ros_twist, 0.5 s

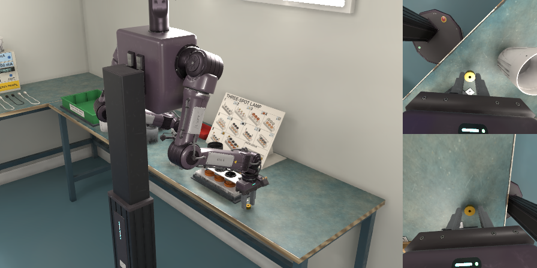R 306 -236 22, 0 1 -100, -100 -1 0, 38. L 281 183 47, 0 0 -100, 72 69 0, 25. Base. Camera -853 -1308 1018, 59 70 -40, 77 -64 0

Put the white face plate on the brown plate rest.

right_twist: {linear: {x: 0.000, y: 0.007, z: 0.157}, angular: {x: 0.00, y: 0.00, z: 0.00}}
right_gripper: {position: 0.078}
left_twist: {linear: {x: -0.001, y: 0.001, z: -0.051}, angular: {x: 0.00, y: -0.01, z: -0.44}}
left_gripper: {position: 0.038}
cmd_vel: {linear: {x: 0.000, y: 0.000}, angular: {z: 0.000}}
